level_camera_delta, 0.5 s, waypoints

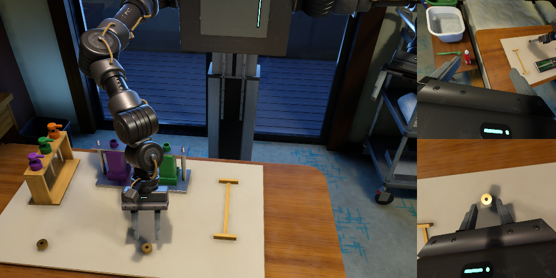R -151 764 594, 1 90 -44, -100 0 -2, 42. L 467 473 760, -42 64 -65, -85 -3 53, 110. Base. Camera 820, 0 61 79, 100 -1 0

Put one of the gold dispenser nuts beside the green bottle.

R500524487500500500500 L500500500 B500500500
